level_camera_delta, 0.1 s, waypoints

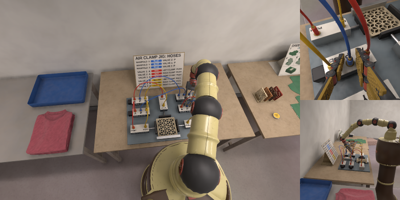R 304 1026 567, -18 68 -71, -97 0 24, 28. Base. Camera 1111, 0 86 51, 100 0 0

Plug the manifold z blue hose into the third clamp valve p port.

R506473522500500500500 B500500500
